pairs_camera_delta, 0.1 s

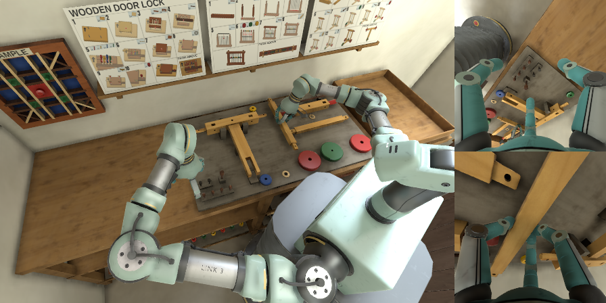R 276 -161 1207, -29 60 75, -92 4 -39, 18, tips 0 -37 147, 5 5 146, -5 5 146. L -127 101 784, -2 57 82, -100 -4 1, 100, tips 0 58 147, 50 -29 147, -50 -29 147. Base. Camera 1780, 2 -56 -83

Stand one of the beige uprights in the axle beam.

R: position x=+12 y=-12 z=-24 rotation rx=-3.0 ry=-4.7 rz=+6.5 grip=+9 thumb thumb_x=+0 thumb_y=+32 thumb_z=-13 index index_x=-30 index_y=-20 index_z=-29 middle middle_x=+31 middle_y=-20 middle_z=-31 | L: position x=+0 y=+0 z=+0 grip=+1 thumb thumb_x=+0 thumb_y=+1 thumb_z=+0 index index_x=+0 index_y=+0 index_z=+0 middle middle_x=+0 middle_y=+0 middle_z=+0 | base forward=+0 left=+0 turn_left=+0.0
